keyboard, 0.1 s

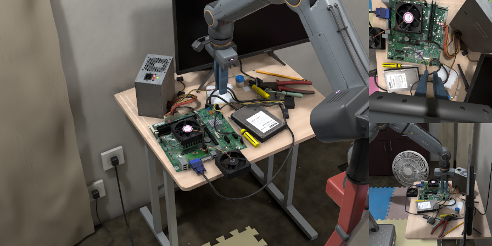R 69 1218 1522, 1 100 -1, -41 1 91, 16. Camera 1312, -3 67 74, 100 4 0

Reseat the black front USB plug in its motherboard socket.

> a2 f1 w5 i2 l3
